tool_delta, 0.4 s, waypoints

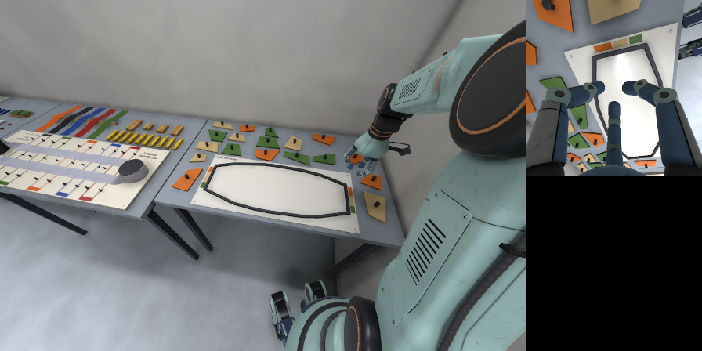R 338 470 418, 1 100 1, -81 1 -59, 27, tips 0 -23 146, 18 10 146, -18 10 146. Base. Head -13 51. Camera 650, 0 77 63, 100 0 0

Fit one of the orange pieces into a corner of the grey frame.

R498501590500500500504t500499500i502501501m498501501 B500500500
